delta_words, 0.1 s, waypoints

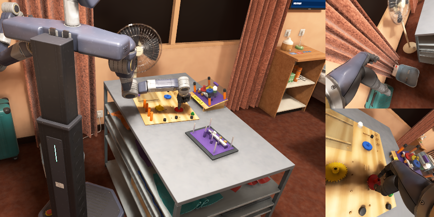R 197 873 1500, 0 100 0, 23 0 97, 13, tips 15 27 125, 15 66 126, 7 43 74, -10 40 66, -21 39 60. L -733 599 1650, 0 100 0, -28 0 -96, 96, tips 15 12 123, 21 -106 124, 4 -106 125, -13 -107 122, -28 -104 102. Base. Camera 924, 5 52 86, 99 -10 0

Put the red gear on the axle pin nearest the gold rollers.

R right 0 tipaway 0 close 9t500506500i500494500m499500500r500499500l501500499 L right 0 tipaway 0 B500500500
